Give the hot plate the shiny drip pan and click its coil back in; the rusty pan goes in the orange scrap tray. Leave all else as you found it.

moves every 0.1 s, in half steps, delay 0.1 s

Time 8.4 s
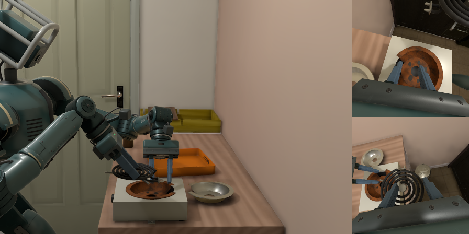C513 R479604524564577507512500401065e407596463 L495625562503582443400500494042e461607657

L507532497500502500500
L505540496
L499540498
L498532501
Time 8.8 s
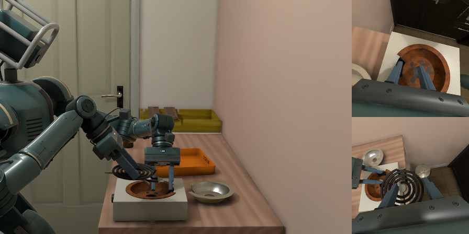C513 R479604524564577507512500401065e407596463 L496632562502582443400500495042e460609656

L501520502
L500510500
hold
hold
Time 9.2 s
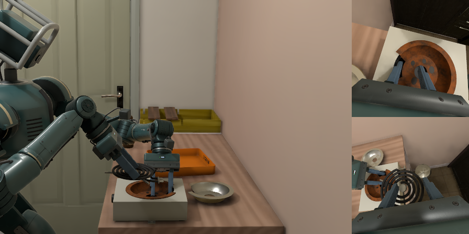C513 R479604524564577507512500401065e407596463 L496636562502582443400500495042e459612657

L500500500500500500460
hold
hold
hold
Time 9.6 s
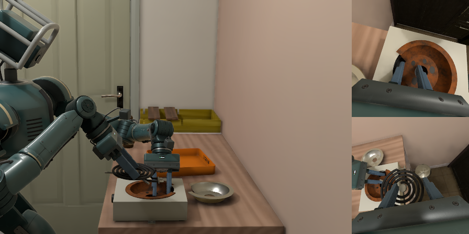C513 R479604524564577507512500401065e407596463 L496636562503582443400500495030e459612657

hold
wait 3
L500476500
L501454504
L505444519
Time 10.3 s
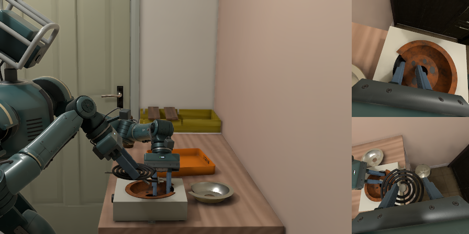C513 R479604524564577507512500401065e407596463 L496635562503582443400500495030e460611657

L510448541
L516456569
L523466592500498500500
L525476604
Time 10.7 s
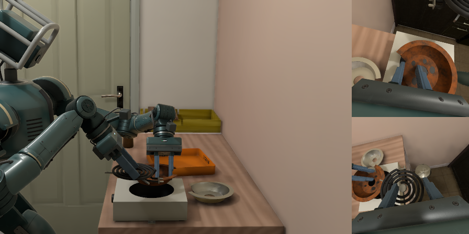C513 R479604524564577507512500401065e407596463 L498623570503582443400500495030e460606663

L526482606
L524488607
L524492607501498502500
L525498608
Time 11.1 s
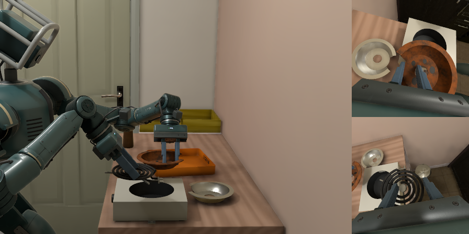C513 R479604524564577507512500401065e407596463 L503619594503582443400500494030e455603678

L526506606
L526512606500498500500
L524516607
L524520607
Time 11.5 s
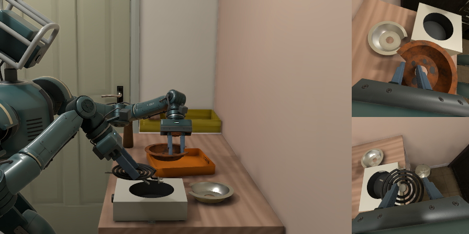C513 R479604524564577507512500401065e407596463 L507620614504582443400500494030e448602690

L523524605501498502500
L524528602
L523532603
L522532601
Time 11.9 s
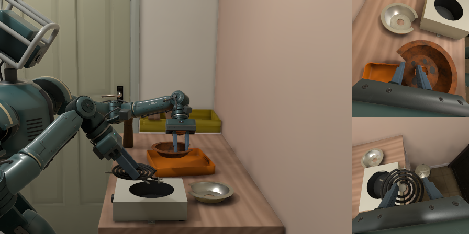C513 R479604524564577507512500401065e407596463 L513626641504582443400499492030e442601697

L522530596500498500500
L518524581
L514518559
L507508529
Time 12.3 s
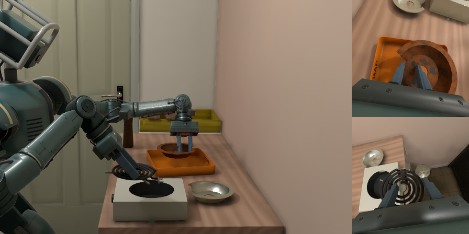C513 R479604524564577507512500401065e407596463 L517632661504581442400499492030e441600699

L501502508
hold
hold
L506518500501500502500
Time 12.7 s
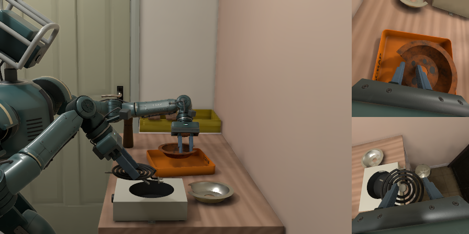C513 R479604524564577507512500401065e407596463 L518634665505582443400500491030e441600699

L513538499501500504500
L508544499
L502538499
L500526500
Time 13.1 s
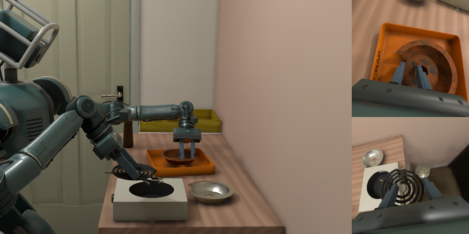C513 R479604524564577507512500401065e407596463 L520641665503582443400498492030e443602696

L500518500
L498508501
L497504499502500499510
L497502499
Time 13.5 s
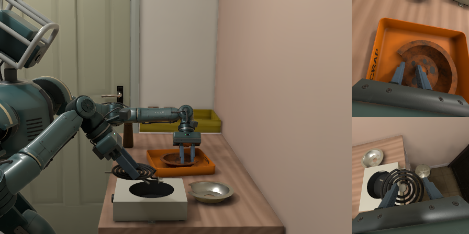C513 R478604524564577507512500401065e407596463 L520644665504582443400499491030e443603696

L496498500
hold
hold
hold
hold
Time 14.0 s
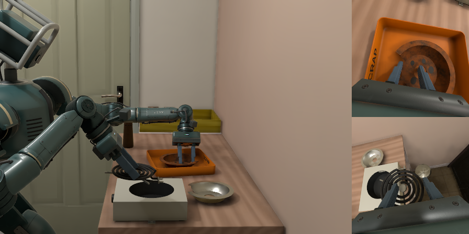C513 R479604524564577507512500401065e407596463 L519644665504583444400499491040e442603696

hold
L500480500
L501458497
L499448487503500501500
L497452471507500502500
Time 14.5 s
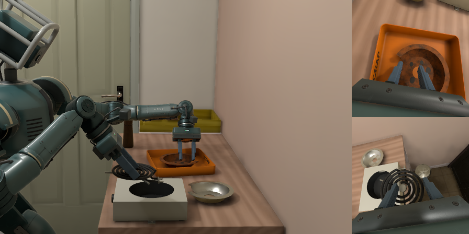C513 R479604524564577507512500401065e407596463 L519639665504583444400499491040e442602697

L495456444511504500500
L495462420517504500500
L493468409520504501500
L492472407520506501500
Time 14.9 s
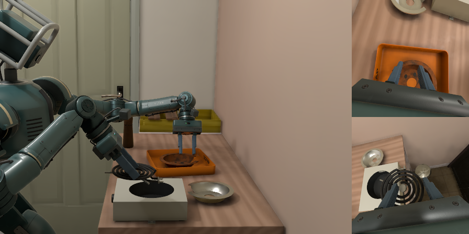C513 R479604524564577507512500401065e407596463 L519630653502587451400499493040e445599695

L494476406522506500500
L494478406522504500500
L495480403521504498500
L497484403521506498500
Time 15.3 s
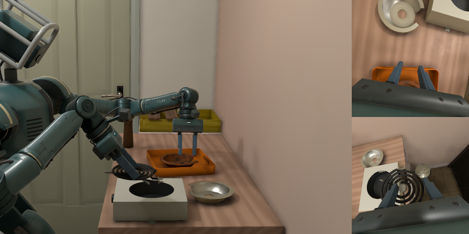C513 R479604524564577507512500401065e407596463 L517624630500595468400499497040e454596685

L499490404522506500500
L502498405522506500500
L508510405521506498500
L515522411519504499500
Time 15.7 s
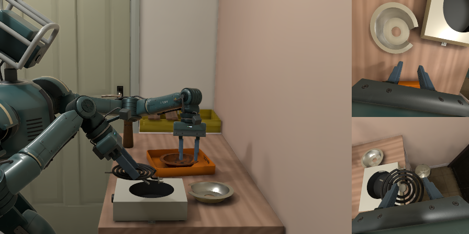C513 R479604524564577507512500401065e407596463 L518622608499599484400499501040e463591667

L525542422516504498500
L531554436514504497500
L529552452512502498500
L521538466508502499500
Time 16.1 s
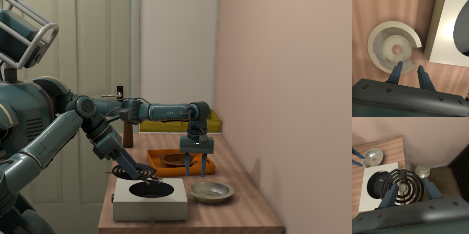C513 R479604524564577507512500401065e407596463 L523632592499600497400499503040e467589644

L512520482504502499500
hold
hold
hold
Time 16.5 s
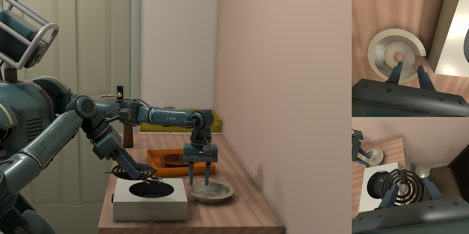C513 R479604524564577507512500401065e407596463 L526636589500600500400500504040e466588634

hold
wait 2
L499500503
hold
hold
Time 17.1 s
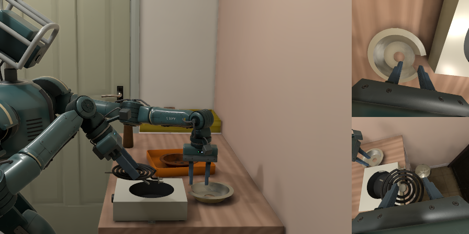C513 R479604524564577507512500401065e407596463 L526636589500600500400500504040e466588635

L499500498
hold
L503508497500500500504
L507524495
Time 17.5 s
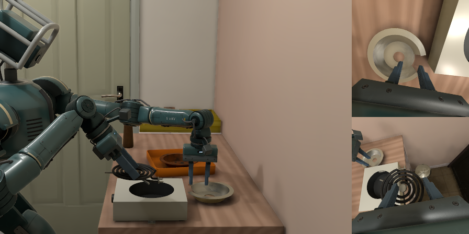C513 R479604524564577507512500401065e407596463 L526636589500600500400500504040e466588635

L507538495
L503542497
L501538497
L500528500
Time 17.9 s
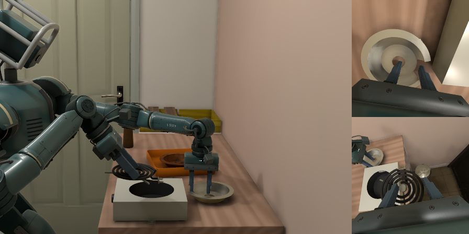C513 R479604524564577507512500401065e407596463 L527644588500600500400500504044e465591632

L500516500
hold
hold
L500502500500502500460
L500502500500502500460
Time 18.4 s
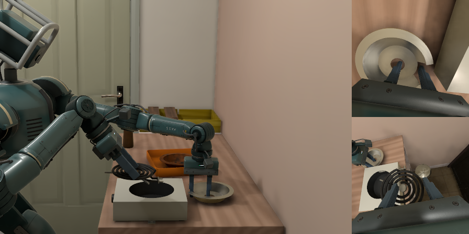C513 R478604524564577507512500401065e407596463 L527646588500600500400500504043e465592631

L500502500500500500460
L498502501500500500465
hold
hold
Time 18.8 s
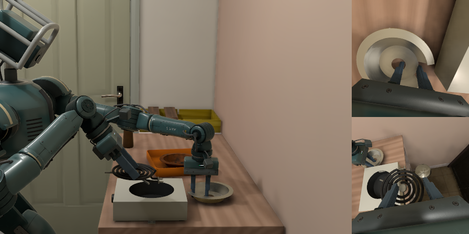C513 R478604524564577507512500401065e407596463 L527646588500600500400500505033e465593632

hold
hold
L500480500
L500454500
L500428500500496500500
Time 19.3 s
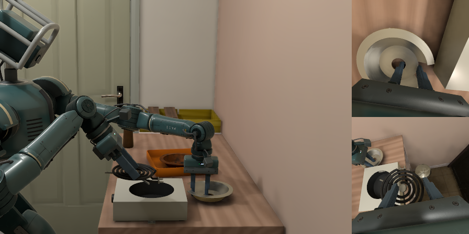C513 R479604524564577507512500401065e407596463 L527645588500600500400500505033e465592632

L497418499500490500500
L494428496500482500500
L490446495500474500500e501484504
L485462495500466500500
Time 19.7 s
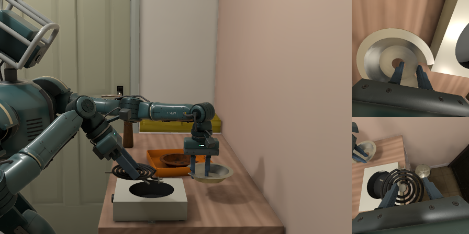C513 R479604524564577507512500401065e407596463 L526628588500600500400500495033e466585633

L485470495500462500500
L484476493500464500500
L484480493499464498500
L483484494500462500500
